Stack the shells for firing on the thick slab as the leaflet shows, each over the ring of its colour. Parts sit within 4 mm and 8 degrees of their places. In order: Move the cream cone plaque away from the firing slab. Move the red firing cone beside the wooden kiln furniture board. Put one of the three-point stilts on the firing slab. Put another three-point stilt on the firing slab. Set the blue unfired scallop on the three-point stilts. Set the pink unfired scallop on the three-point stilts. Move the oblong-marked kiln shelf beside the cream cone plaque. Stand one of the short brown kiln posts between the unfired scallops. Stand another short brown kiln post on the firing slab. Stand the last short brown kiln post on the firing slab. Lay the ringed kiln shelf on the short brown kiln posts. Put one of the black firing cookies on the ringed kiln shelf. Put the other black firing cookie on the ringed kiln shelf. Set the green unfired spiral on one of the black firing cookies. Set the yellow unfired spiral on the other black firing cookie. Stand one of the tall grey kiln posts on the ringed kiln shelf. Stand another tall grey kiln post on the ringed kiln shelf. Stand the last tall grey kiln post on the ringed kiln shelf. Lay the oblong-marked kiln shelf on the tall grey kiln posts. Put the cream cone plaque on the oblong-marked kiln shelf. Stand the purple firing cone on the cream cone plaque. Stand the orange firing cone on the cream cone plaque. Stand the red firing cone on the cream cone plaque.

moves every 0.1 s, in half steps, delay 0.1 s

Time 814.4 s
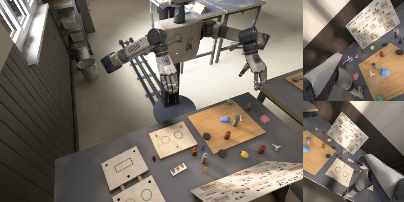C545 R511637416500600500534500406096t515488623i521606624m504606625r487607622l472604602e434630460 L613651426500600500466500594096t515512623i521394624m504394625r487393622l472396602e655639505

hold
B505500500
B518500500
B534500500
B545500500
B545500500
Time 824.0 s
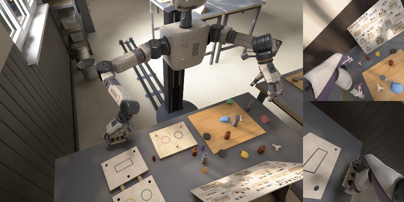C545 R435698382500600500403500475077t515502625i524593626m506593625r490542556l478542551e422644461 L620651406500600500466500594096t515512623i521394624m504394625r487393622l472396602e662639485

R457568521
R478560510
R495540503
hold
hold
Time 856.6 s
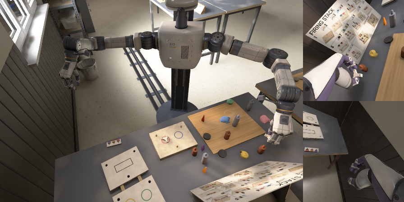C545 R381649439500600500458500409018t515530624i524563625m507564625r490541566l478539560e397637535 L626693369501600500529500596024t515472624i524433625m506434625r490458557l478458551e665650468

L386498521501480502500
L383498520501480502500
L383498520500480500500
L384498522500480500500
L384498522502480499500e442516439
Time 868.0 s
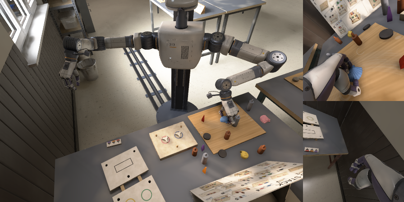C545 R381649439500600500458500409018t515530624i524563625m507564625r490541566l478539560e397637535 L594716416499600502463498593029t516484608i516423608m506456567r490460560l479459554e663652465

L500496500
L500486500t500495499m500499498l500499498
L500468500
L498448501i501505499m500499498r500499499
L495426498
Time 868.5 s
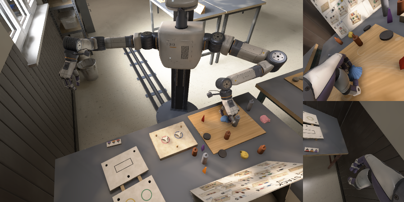C545 R381649439500600500458500409018t515530624i524563625m507564625r490541566l478539560e397637535 L594713416499600502463498593029t516483607i516422608m506455564r490459557l478459551e663651465

L487406495
L479416492500512500500r499499499
L474448492500534500500
L469480490500554500500
L460496486500562500500e506490508
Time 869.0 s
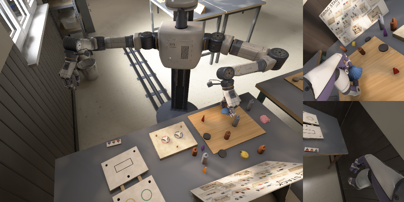C545 R381649439500600500458500409018t515530624i524563625m507564625r490541566l478539560e397637535 L590695414500600502472498596029t516483607i516423608m506455562r490458556l478458551e663646464

L451502481500566500500e499490498
L446506479500568500500e497494493
L445508482501568502500e493502490
L447506481501568502500
L447504481501568502500
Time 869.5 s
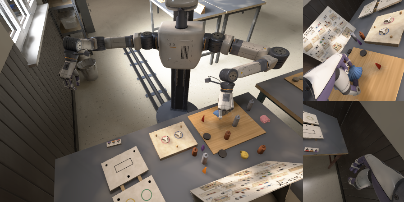C545 R381649439500600500458500409018t515530624i524563625m507564625r490541566l478539560e397637535 L578695410501600502529498596029t516483607i516423608m506455562r490458556l478458551e663645464

L447506481499566503500
L445506482499566503500
L448506483500566500500
L447504481500568500500
L447506481498568501500
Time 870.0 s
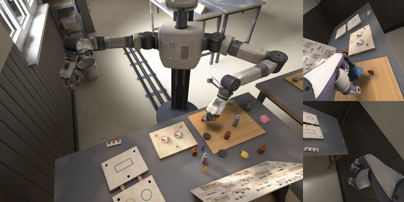C545 R381649439500600500458500409018t515530624i524563625m507564625r490541566l478539560e397637535 L565696406502600502577498564029t516483607i516423608m506455562r490458556l478458551e657647456

L445506482498568501500
L448506483500568500500
L448504483501568502500e435510447
L447504481501568502500
L447504481498566501500
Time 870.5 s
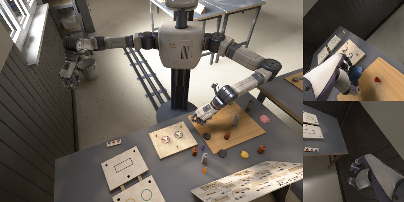C545 R382649439500600500458500409018t515530624i524563625m507564625r490541566l478539560e397637535 L551698401502600501599498510029t516483607i516423608m506455562r490458556l478458551e643650444

L446506484498566501500
L448506483500568500500
L445506482500568500500
L447504481498566501500
L447506481498566501500e383492467
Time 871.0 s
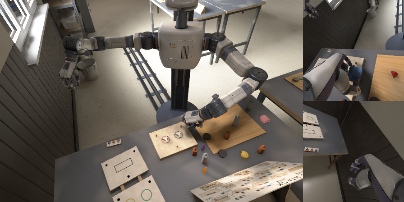C545 R382649439500600500458500409018t515530624i524563625m507564625r490541566l478539560e397637535 L538699397502600500589499454029t516483607i516423608m506455562r490458556l478458551e620654432

L448504483500568500500e373484474
L450504484499568498500
L456506486497562499500
L465508488498552501500
L475516490500538500500
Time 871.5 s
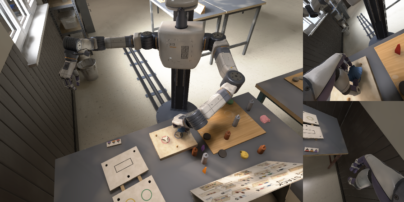C545 R381649439500600500458500409018t515530624i524563625m507564625r490541566l478539560e397637535 L525701393501600499549499413029t516483607i516423608m506455562r490458556l478458551e589651427

L483530492
L488530494
hold
L499504498
hold
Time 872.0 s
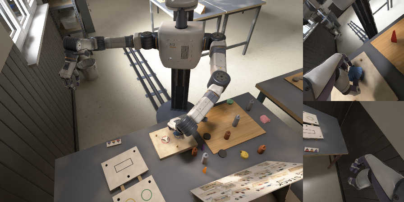C545 R381649439500600500458500409018t515530624i524563625m507564625r490541566l478539560e397637535 L520706391501600499534499406029t516483607i516423608m506455562r490458556l478458551e575652428

hold
L500502500501500497500
L499504498505500496500
L499504498506502493500
L500504500507502492500
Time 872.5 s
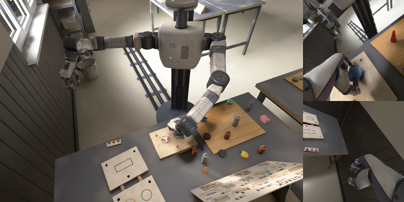C545 R382649439500600500458500409018t515530624i524563625m507564625r490541566l478539560e397637535 L521706391502600500534499406029t516483607i516423608m506455562r490458556l478458551e573652429

L500508500
L500514500503500496500
Lt499496499r500499500
Lt499497499i500504499
Lt500499500i500501500r500500499
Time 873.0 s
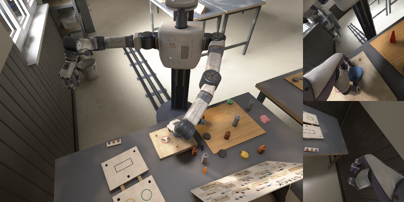C545 R382649439500600500458500409018t515530624i524563625m507564625r490541566l478539560e397637535 L521708391506600504533501406029t516483607i516423608m506455562r490457556l478458551e564652431

Lt500501500i500499500r500501500
Lt500503502i500497504
Lt499505503i499495506
Lt499505505i499496504m500501502r500500501l500501501
Lr500500502
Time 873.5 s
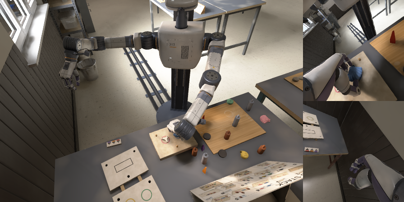C545 R381649439500600500458500409018t515530624i524563625m507564625r490541566l478539560e397637535 L521708391506600503533501406033t515485609i516419611m506455562r490458556l478458551e564652431

Lt500501502m500501506r500500504l500501503
Lm500501507r500501503l501502504
Li500501500m500501507r500501506l501501506
Lm500500506l500500504
Lr500501505l500500503
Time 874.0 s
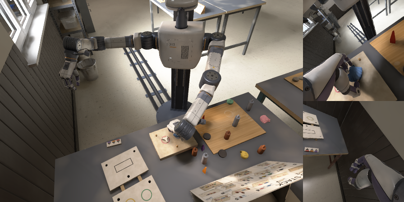C545 R381649439500600500458500409018t515530624i524563625m507564625r490541566l478539560e397637535 L521708391506600503533501406036t515488612i515418613m506457570r490459561l479461555e564652431

Lr500500502l500500502
Lm500500501r500500502
L505492502r500500501
L515476504l501500501
L533464509500494500500
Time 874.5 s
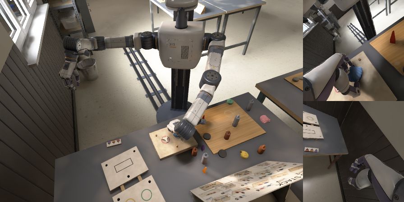C545 R381649439500600500458500409018t515530624i524563625m507564625r490541566l478539560e397637535 L521708391507600503533501406036t515488612i515418613m506457574r490459566l478461559e565652431

L554460516501486502500e626496476
L570464522501478502500e645498484
L586464528501468502500e658498498
L600462533499462503500
L610460536499460503500
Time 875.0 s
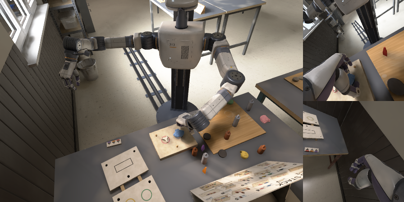C545 R382649439500600500458500409018t515530624i524563625m507564625r490541566l478539560e397637535 L535699395506600504546501411036t515488612i515418613m506457574r490460566l479461560e596651426

L611462538499462503500
L611462538501464502500
L608462537501464502500e629484563
L609462535500464500500e619478570
L609462535498464501500e614478581
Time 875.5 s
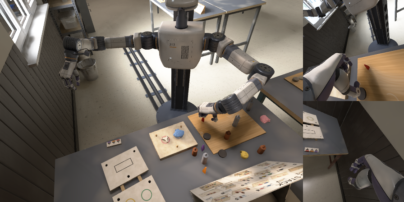C545 R381649439500600500458500409018t515530624i524563625m507564625r490541566l478539560e397637535 L562689404503600504573501431036t515488612i515418613m506457574r490460566l479461560e634649438

L610464536498466501500e604482588
L610464536498466501500e596476594
L609462535500464500500
L607462535500464500500
L610462536498464501500
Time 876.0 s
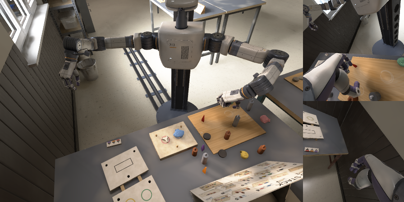C545 R382649439500600500458500409018t515530624i524563625m507564625r490541566l478539560e397637535 L590680413501600502590500457036t515488612i515418613m506457574r490460566l479461560e660644460

L607464535498466501500
L607464534498466501500
L599466531500468500500
L578472525499474498500
L555480518499482498500
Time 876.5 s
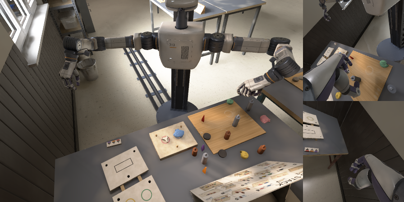C545 R382649439500600500458500409018t515530624i524563625m507564625r490541566l478539560e397637534 L617670421499600500599501486036t515488612i515418613m506457574r490460566l479461560e673639486

L527490510
L510498502
hold
hold
hold
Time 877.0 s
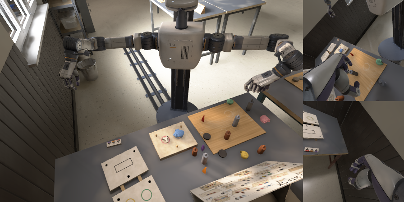C545 R381649439500600500458500409018t515530624i524563625m507564625r490541566l478539560e397637534 L625668424500600500600500494036t515488612i515418613m506457574r490460566l479461560e675638492

B500500498
L500500500 B499500492
R500500500 B499500488
hold
hold
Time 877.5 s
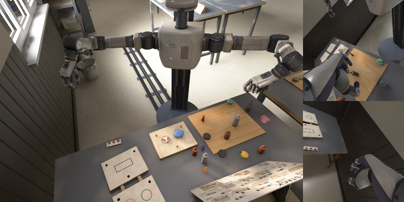C545 R380649442500600500456500410018t515530624i524563625m507564625r490541566l478539560e397637538 L622668422500600500600500492036t515488612i515418613m506457574r490460566l479461560e674638490

hold
hold
hold
hold
L512514497500504500500t500499500i500501500
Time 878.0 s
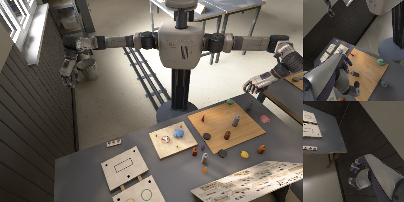C545 R379649443500600500456500410018t515530624i524563625m507564625r490541566l478539560e397637538 L622668422500600500600500492036t515488612i515418613m506457574r490460566l479461560e674638489

L525530492500510500500t500499499i500500499
L545554488500518500500
L557568484500522500500t500500499
L567578482500526500500
L568582481500526500500
